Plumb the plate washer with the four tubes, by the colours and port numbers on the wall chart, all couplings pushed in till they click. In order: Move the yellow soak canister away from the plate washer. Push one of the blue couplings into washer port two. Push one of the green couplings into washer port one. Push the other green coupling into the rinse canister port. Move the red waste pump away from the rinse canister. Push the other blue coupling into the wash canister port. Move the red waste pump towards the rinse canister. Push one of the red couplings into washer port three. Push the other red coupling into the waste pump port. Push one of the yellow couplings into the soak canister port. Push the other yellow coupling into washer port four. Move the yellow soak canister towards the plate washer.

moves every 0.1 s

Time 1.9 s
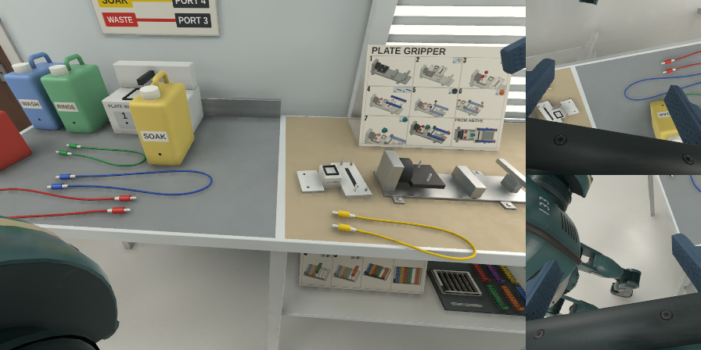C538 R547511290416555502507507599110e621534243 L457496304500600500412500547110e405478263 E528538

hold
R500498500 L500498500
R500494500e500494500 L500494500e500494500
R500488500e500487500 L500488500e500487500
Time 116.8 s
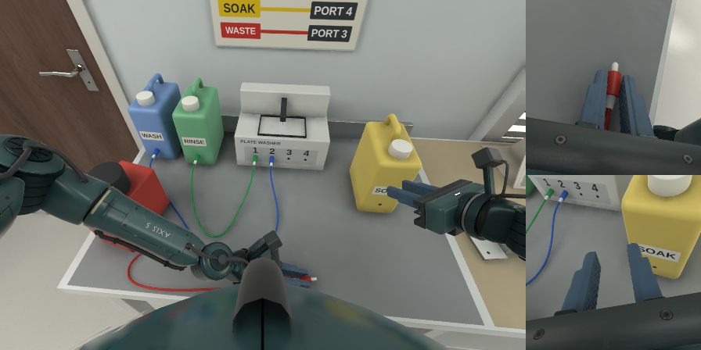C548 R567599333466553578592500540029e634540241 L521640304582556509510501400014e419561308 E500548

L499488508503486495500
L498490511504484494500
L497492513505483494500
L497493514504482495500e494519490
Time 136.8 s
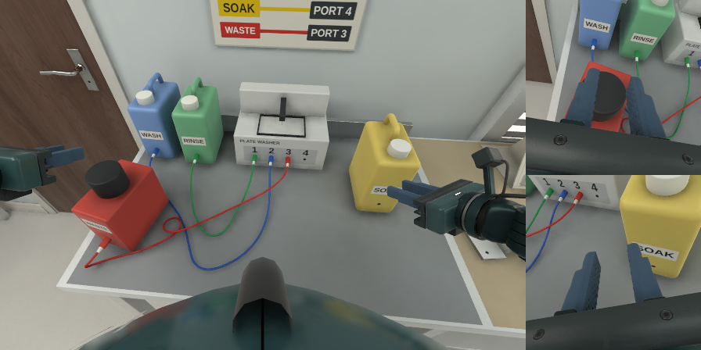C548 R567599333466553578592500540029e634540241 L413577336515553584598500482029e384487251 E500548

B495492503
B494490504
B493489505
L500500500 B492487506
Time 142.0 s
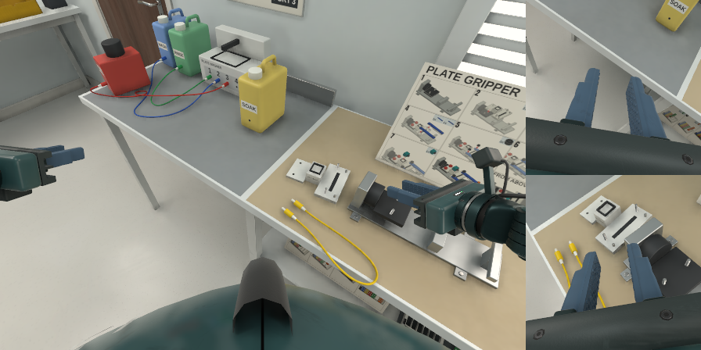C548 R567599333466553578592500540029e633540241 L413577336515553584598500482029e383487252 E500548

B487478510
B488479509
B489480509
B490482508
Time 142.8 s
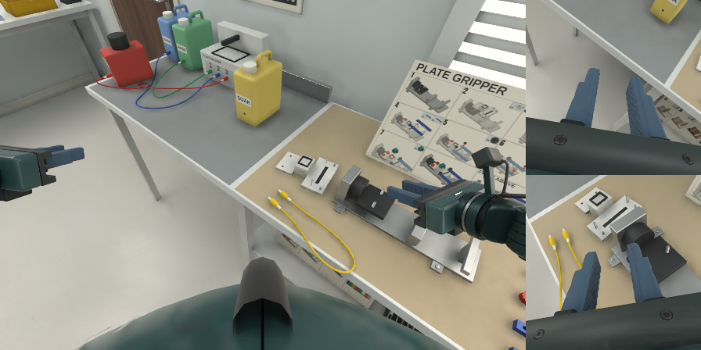C548 R567599333466553578592500540029e634540241 L413577336515553584598500482029e384487252 E500548

B495491504
B496493503
B497495503
B498497502
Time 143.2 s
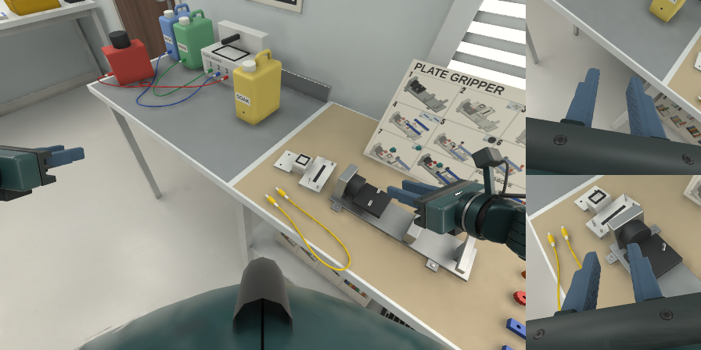C548 R567599333466553578592500540029e634540241 L413577336515553584598500482029e384487251 E500548

hold
hold
R495503502500500500504
R488506504
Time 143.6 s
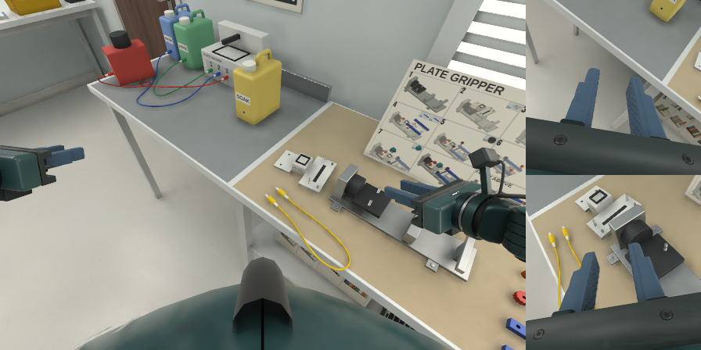C548 R566600333466553578592500540033e634540242 L413577336515553584598500482029e384487251 E500548

R480510507499499499500
R472515509498499499500
R464519512
R459522514499499500500
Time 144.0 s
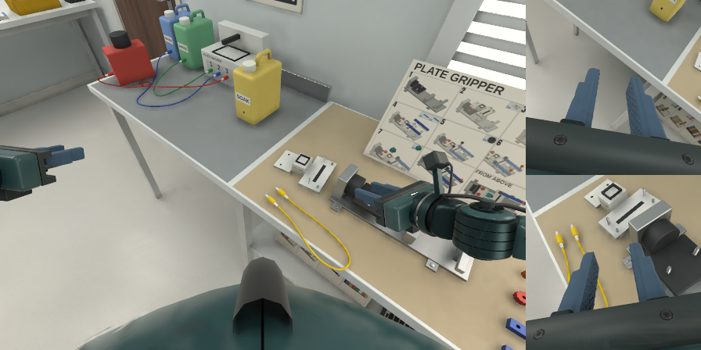C548 R552607338465555576591500541033e631546257 L413577336515553584598500482029e384487251 E500548

R458523515499498499500
R459524515
R460525516499499500500
R461525516
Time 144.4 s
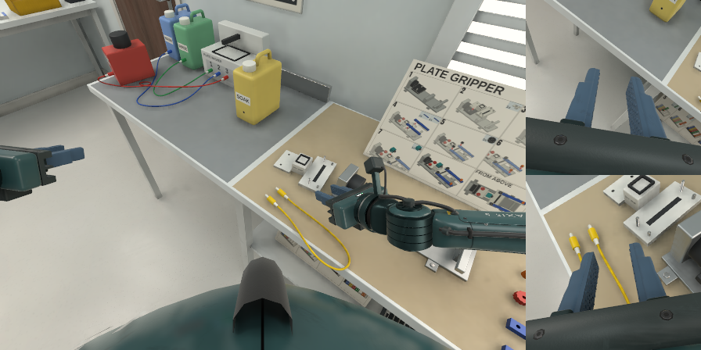C548 R534618345464556575590500543033e620557277 L413577336515553584598500482029e384487251 E500548

R463526517499499499500
R466527516e467519529
R473524514
R481520511499500500500
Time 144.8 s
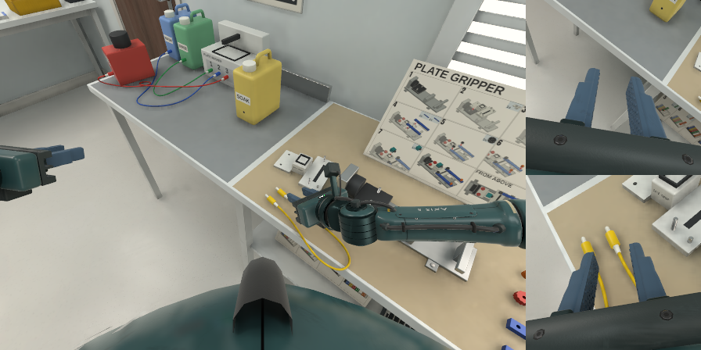C548 R521629352464557574590500544033e607566289 L413577336515553584598500482029e385487251 E500548

R489514508
R495508505
R498503502500499500500
hold
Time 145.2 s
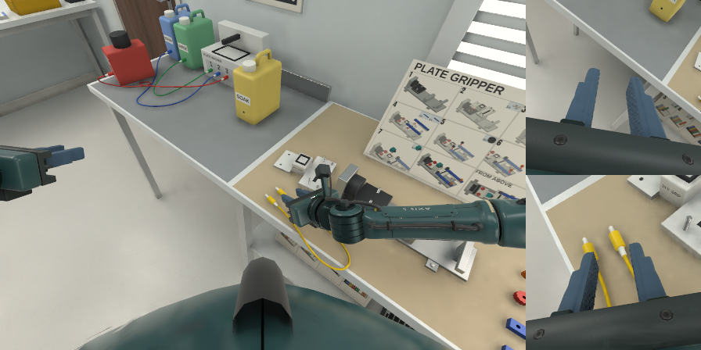C548 R518632354464557573590500544033e603568291 L413577336515553584598500482029e384487251 E500548

hold
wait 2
R498504505
R495508511501500500500
R492513517502500501500
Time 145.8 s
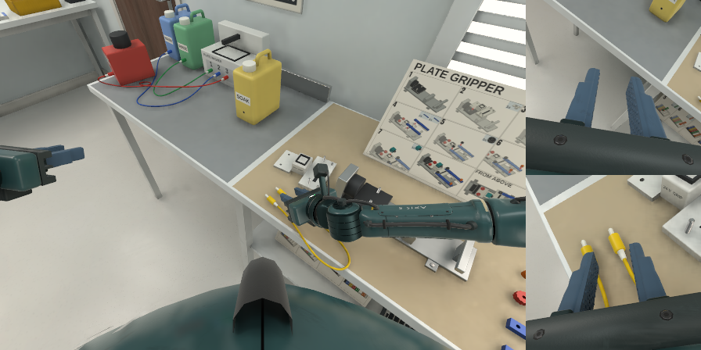C548 R517633356463557574590500545033e601569292 L413577336515553584598500482029e384487251 E500548

R491517521502500501500
R492518519502500501500
R494516513
R497510507
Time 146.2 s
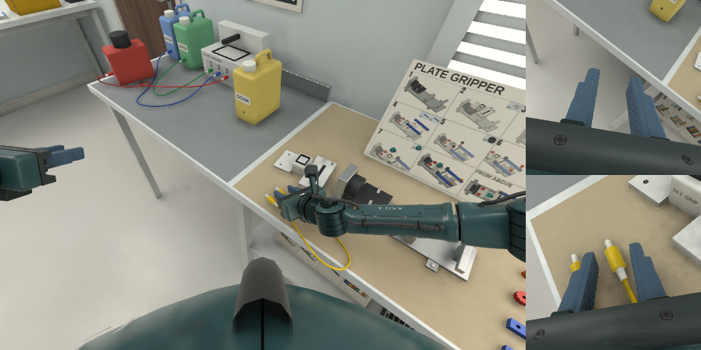C548 R514641364463554575590500545033e594575294 L413577336515553584598500482029e384487251 E500548

R498506503
R500503501
hold
hold
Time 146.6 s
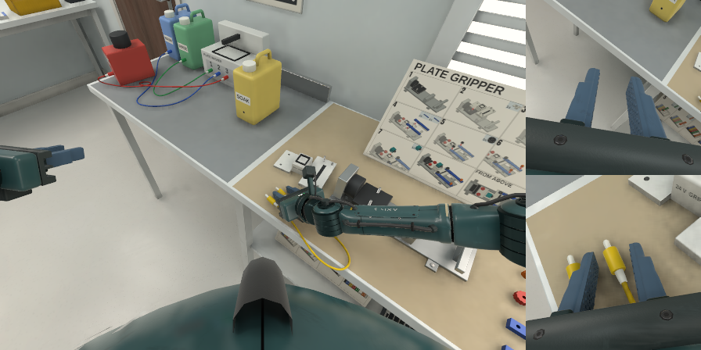C548 R514642365463554575590500545033e593576294 L413577336515553584598500482029e384487251 E500548

R500500500500500500467
hold
hold
hold
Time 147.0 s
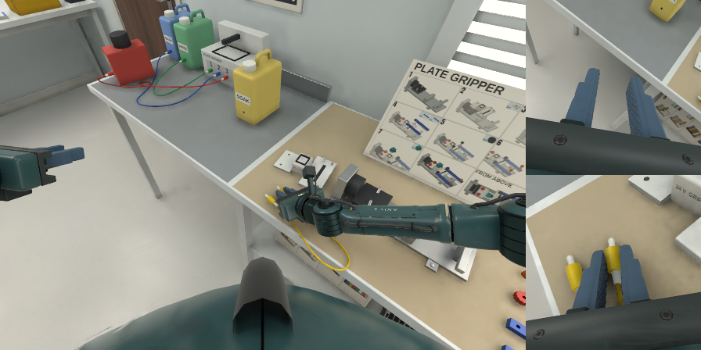C548 R514642365463554575590500545014e593576294 L413577336515553584598500482029e384487251 E500548

hold
hold
R500498500
R500494500
R500485498
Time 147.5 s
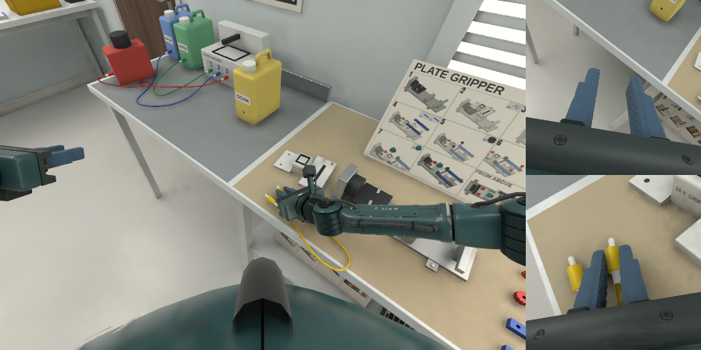C548 R514641365463554575589500545014e593575294 L413577336515553584598500482029e384487251 E500548

R500475494501499499500
R503467492503500499500
R510462492504503500500
R520461496504505501500
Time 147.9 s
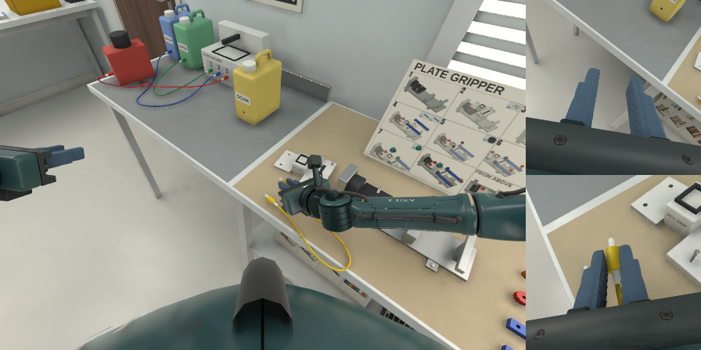C548 R515630362463553577590498544014e599569294 L413577336515553584598500482029e384487251 E500548

R532464503503507502500
R540468510502508502500
R544473513500507501500
R544477513498506500500
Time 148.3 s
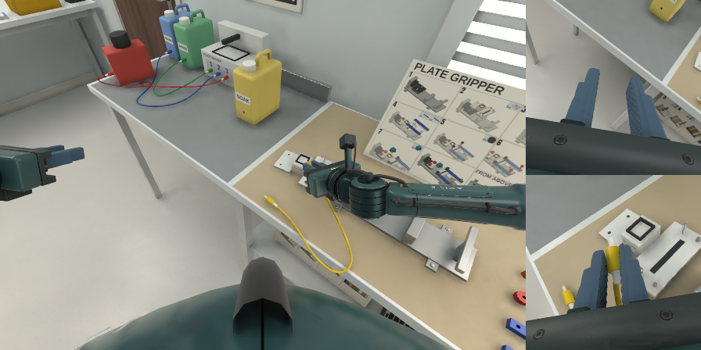C548 R532613365472549582594499533014e610560288 L413577336515553584598500482029e384487251 E500548

R541481511497505500500
R532486508497504500500
R522492505498504500500
R512496503499503500500
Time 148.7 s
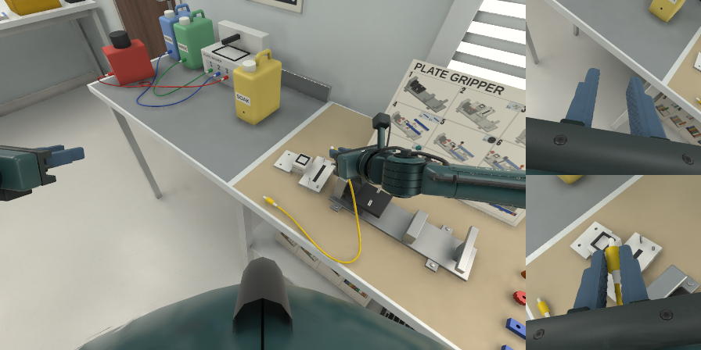C548 R546607368477552582596500527014e617553283 L413577336515553584598500482029e384487251 E500548

R505498501
hold
hold
hold
L501499500502501499507
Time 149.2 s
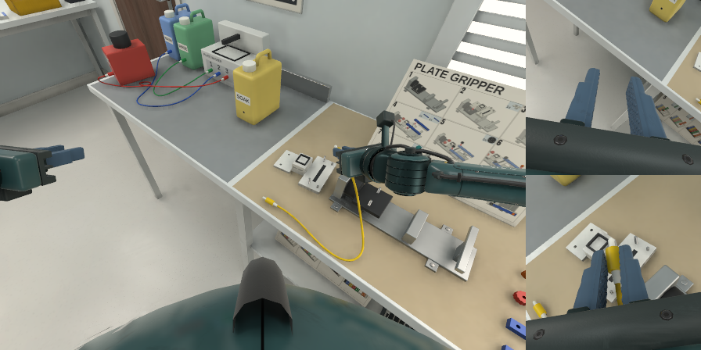C548 R548607368478553582597500526014e618552283 L413577336515553584598500482029e384487251 E500548

L502499501505503499500
L503498502508505498500
L506496503511507496500
L510496503514509495500
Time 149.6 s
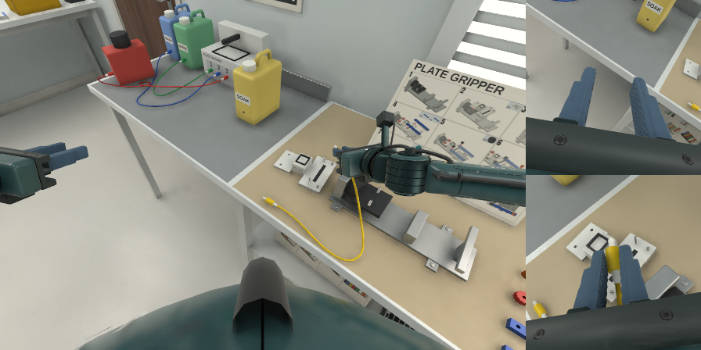C548 R547607368478553582597500526014e618552283 L415576337523543587597499475036e377497246 E500548

L513496503515510495500
L518497504515511494500
L523498506515510493500
L530500508514509494500
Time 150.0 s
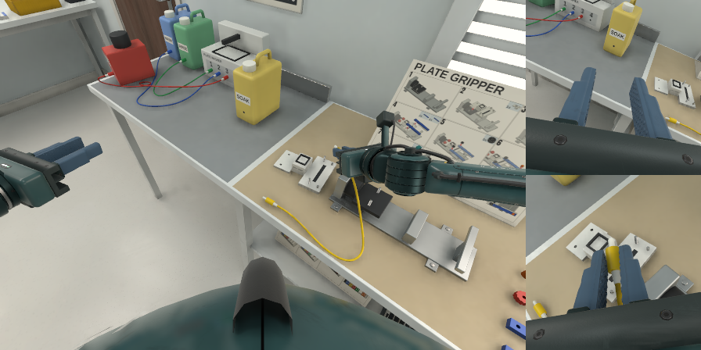C548 R548607368478553582597500526014e618552283 L422576339540520589591498460036e367518241 E500548

L535503510513508495500
L540507512510505498500
L543511514506501501500
L542513513502499503500e514566516
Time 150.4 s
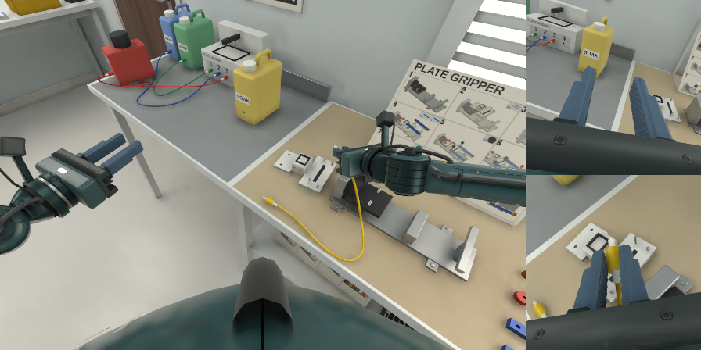C548 R548607368478553582597500526014e618552283 L440579344547506588588501453036e367554242 E500548

L539515512498498505500
L537519511494496507500
L537525511491495510500
L537528511488495512500
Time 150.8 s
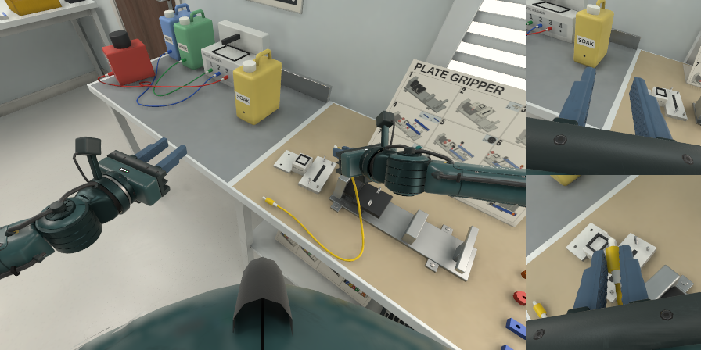C548 R547607368478553582597500526014e618552283 L456588350541516590590507458036e374569257 E500548

L535530509486495512500
L532530506485496512500
L529530505484496512500
L527529504483497511500
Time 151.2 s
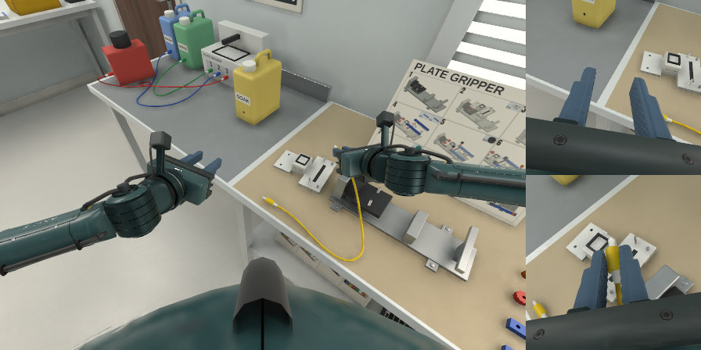C548 R547607368478553582597500526014e618552283 L470601353529541586592514462036e387577275 E500548

L527530503483498510500
L527530501483498509500
L528530499483498508500
L530530498483498507500
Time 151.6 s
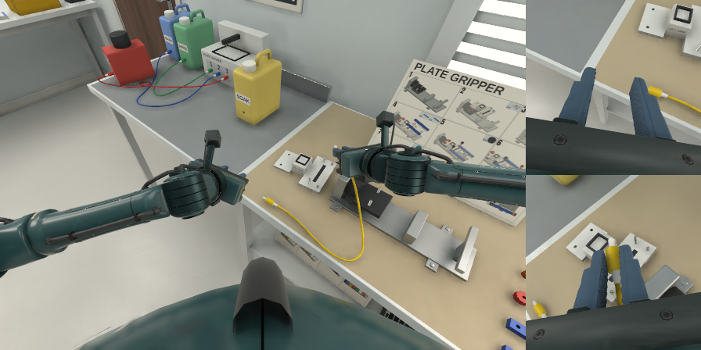C548 R547607368478553582597500526014e618552283 L482614354519565573591517462036e402581288 E500548

L532531495483497506500
L534530493485494504500
L535526492489490502500
L533521491493487500500
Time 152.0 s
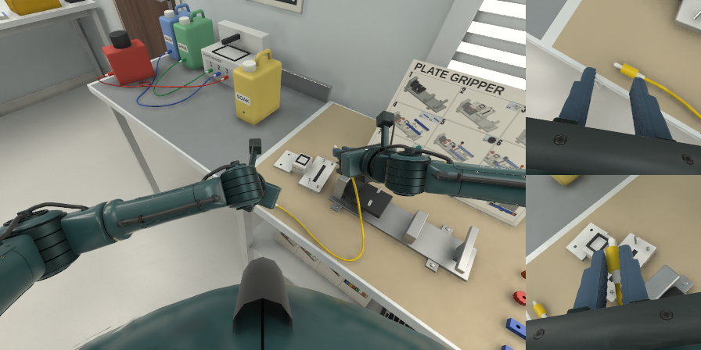C548 R547607368478553582597500526014e618552283 L497627351508581559593515467036e422585295 E500548

L527514492498484498500e540516497
L520509493502483497500
L515504494506483496500
L511502496507483497500
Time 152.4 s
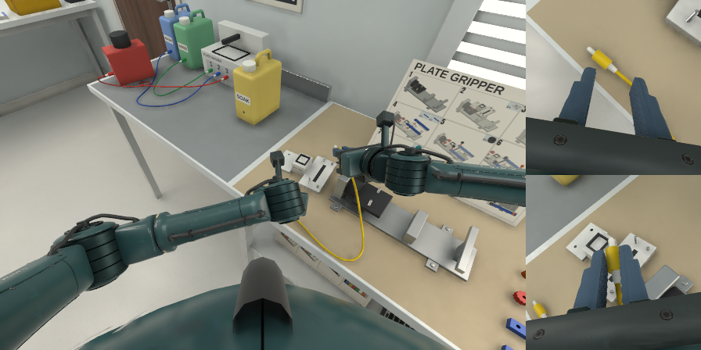C548 R547607368478553582597500526014e618552283 L507631348497579561599511491036e437591293 E500548

L508501497508483497500
L506500498509483498500
L504499498509483498500
L503499498509483499500
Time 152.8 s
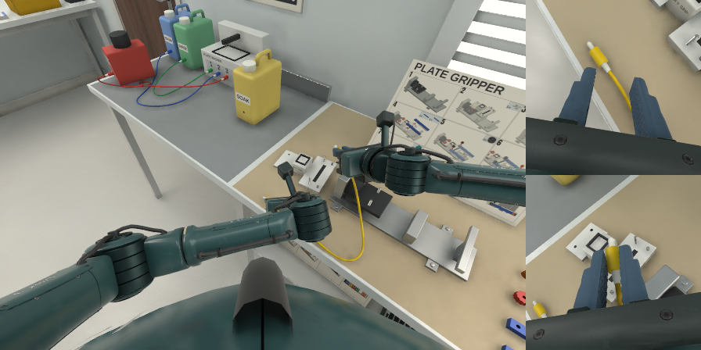C548 R547607368478553582597500526014e618552283 L510632347483571568598507518036e447594290 E500548

L502499499509483499500
L501500499509484499500
L501501499509486500500
L501501500507489500500
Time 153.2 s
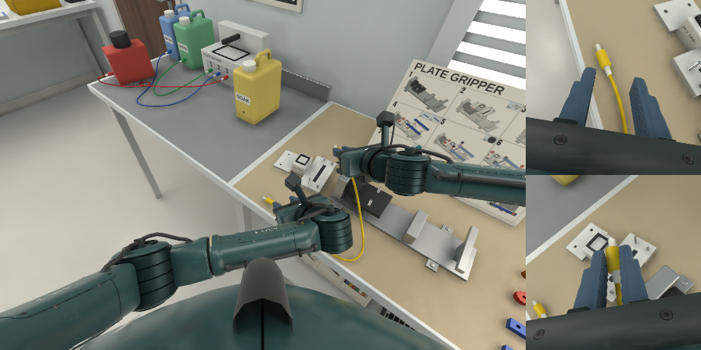C548 R547607368478553582597500526014e618552283 L510631346466561572591502541036e457594288 E500548

L500501500504492500500
L499501500502495500500
L500500500
L500500500501500500500
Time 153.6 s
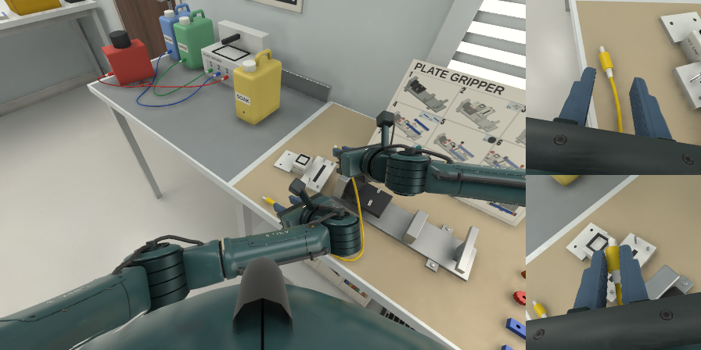C548 R547607368478553582597500526014e618552283 L510632346460558571587500548036e461594287 E500548

hold
hold
L497504505500500500503
L492509510500500501500
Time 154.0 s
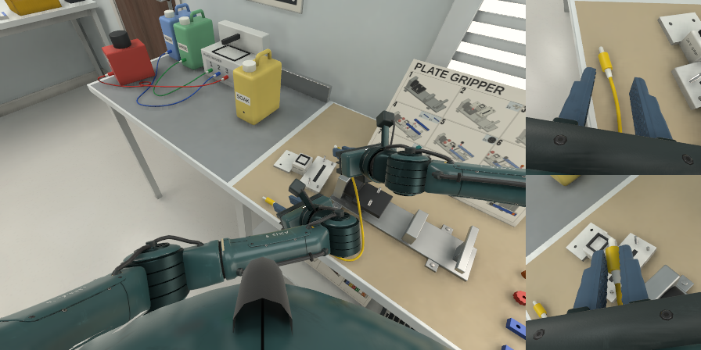C548 R547607368478553582597500526014e618552283 L510632347461557572588500548036e460594287 E500548

L486515518501499501500
L483520522502499501500
L485521520502499501500
L490518515
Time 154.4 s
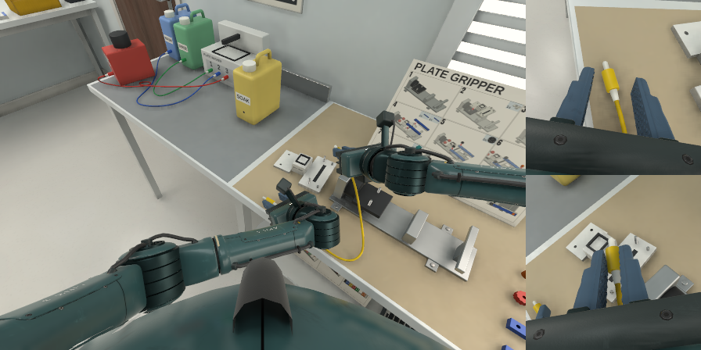C548 R548607368478553582597500526014e618552283 L503640355458555572587500550039e459594287 E500548

L495512508
L498507503
hold
hold
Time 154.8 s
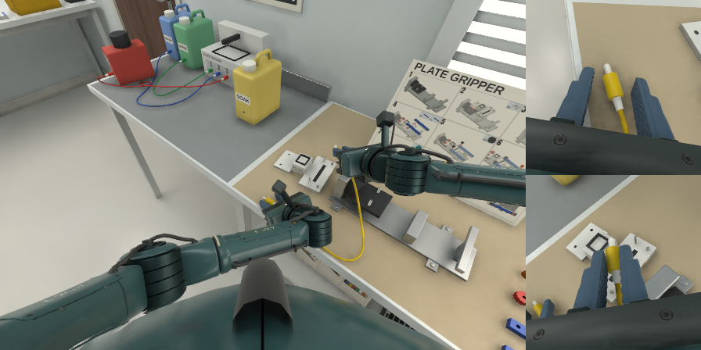C548 R547607368478553582597500526014e618552283 L501644358458555573587500550039e459594287 E500548

L501500500500500500461
hold
hold
hold
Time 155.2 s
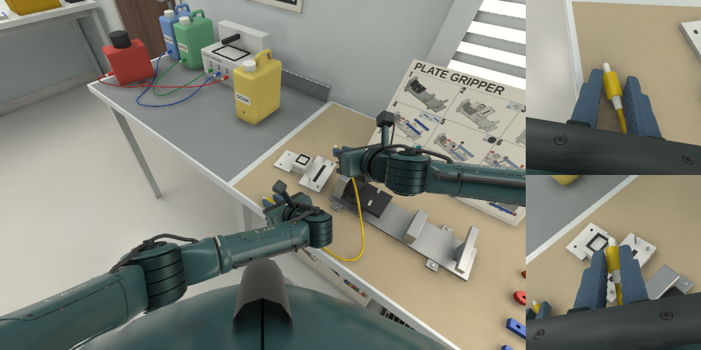C548 R547607368478553582597500526014e618552283 L502644358458555573587500550019e459594287 E500548

hold
hold
hold
L499497500
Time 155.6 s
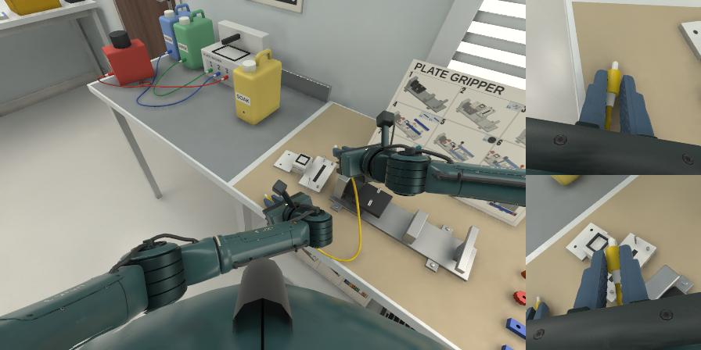C548 R547607368478553582597500526014e618552283 L502644358458555573587500550014e459594287 E500548

L499493500500501500500
L498489500500503500500
L497486498500505500500
L494483495499508500500
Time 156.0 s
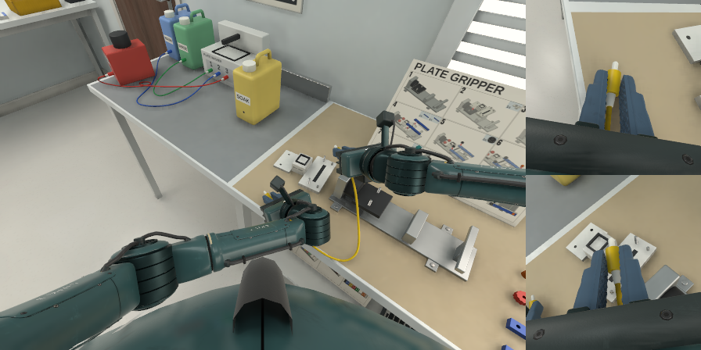C548 R547607368478553582597500526014e618552283 L501639357462555574589500546014e455594288 E500548

L491481492498511501500
L492479490500512503500
L496479489501513503500
L501480490502512501500
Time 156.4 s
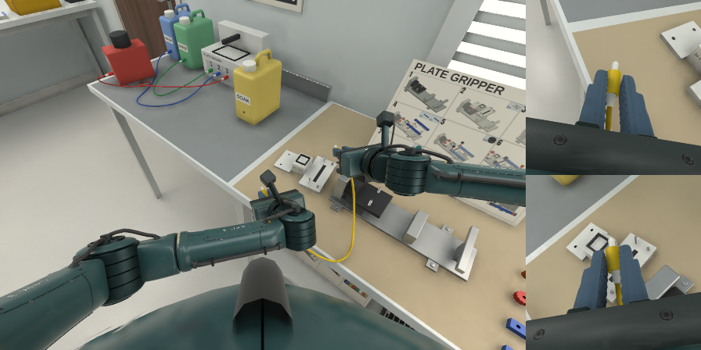C548 R548607368478553582597500526014e618552283 L499630353474555580596503529014e441594290 E500548

L504482493503510500500
L506486496502507498500
L505492498501504498500
L502496500501502499500
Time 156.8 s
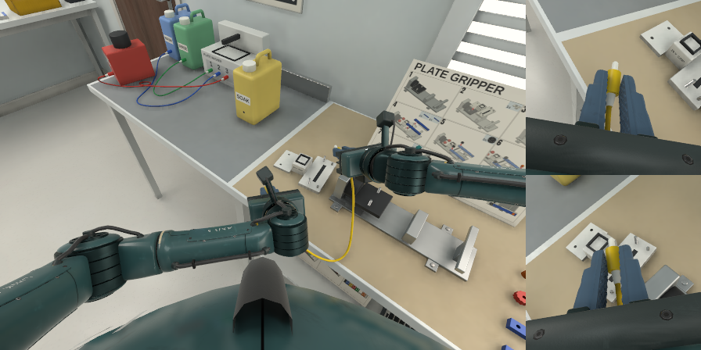C548 R548607368478553582597500526014e618552283 L501624351485553583598500518014e436593291 E500548

L500499500
hold
hold
hold
R499500496499498500500 L499499499500502500500
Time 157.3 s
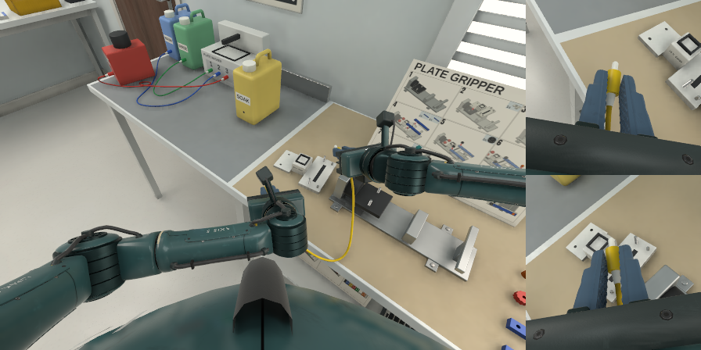C548 R547607368478553582596500526014e618552283 L501624351486553584599500517014e436593291 E500548

R496500491499496500500 L497497498500506500500
R493500482500495500500 L491493495500510500500
R489500473500493500500 L484489492500514500500
R487500464500491500500 L476484487500517500500
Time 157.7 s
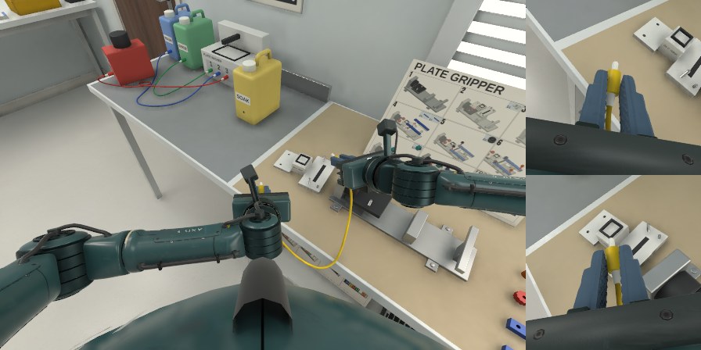C548 R544606359470553579594500535014e620552279 L495621348500553585600500500014e425591290 E500548

R484500457500491500500e511497485 L468480482500518500500
R483501454500491500500 L462479479501518500500
R484500455500491500500 L459480477501519500500
R486500460500492500500 L460482477500519500500
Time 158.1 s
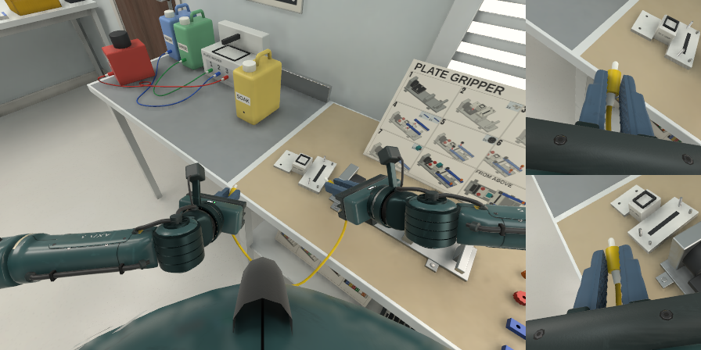C548 R537607339460553575588500547014e624552273 L479612338524553581596500472014e396580283 E500548

R488500466500492500500 L463485478500519500500
R491500477500494500500 L470489481500518500500
R494500486500496500500 L477492485500516500500
R498501494 L485496491500511500500
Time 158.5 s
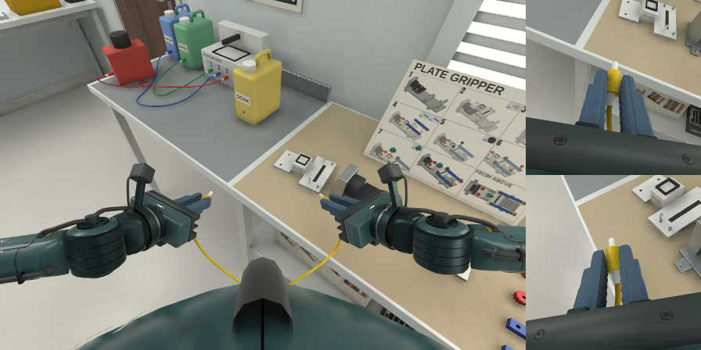C548 R533607330454553571584500554014e626552270 L467607331543553573586500449014e375563268 E500548

R500500498500499500500 L492498495500507500500
R500500500
L499500500
hold
hold
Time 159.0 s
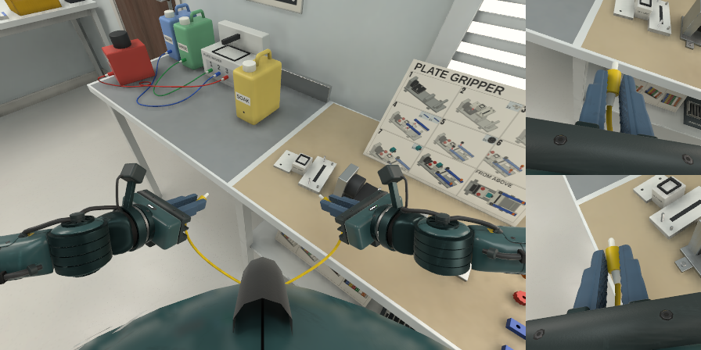C548 R533607330454553571584500554014e626552269 L465607330546553571584500446014e373559265 E500548

hold
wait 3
B501503498
B502506495
B503509493
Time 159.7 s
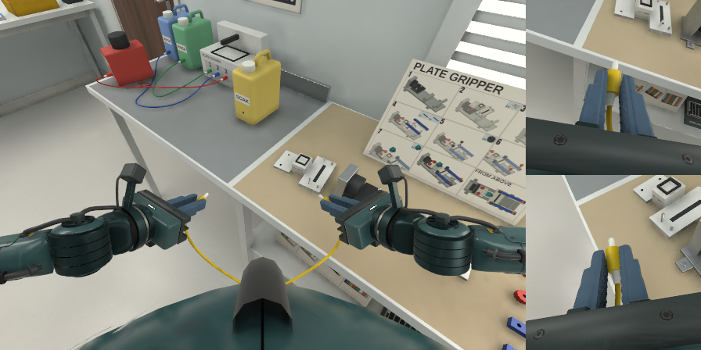C548 R533607330454553571584500554014e626552269 L465607330546553571584500446014e373559264 E500548

B504511492
B505513491
B506515488
B507518486
